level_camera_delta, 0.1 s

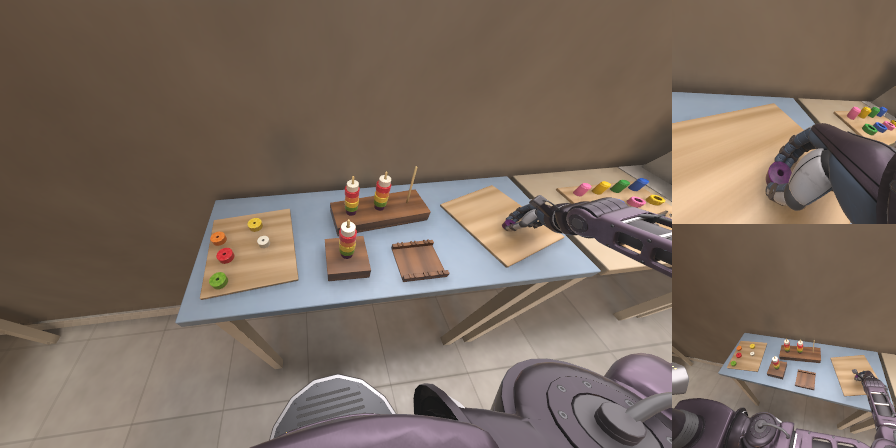R 478 466 400, -30 93 22, 61 1 79, 23, tips 13 21 104, 20 55 105, 5 57 105, -8 34 52, -18 33 47. Base. Camera 1353, 0 76 65, 100 0 0

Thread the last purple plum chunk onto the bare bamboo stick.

R500498500500500500485t500505499i500497499m500498499r500500499l500501498 B500500500
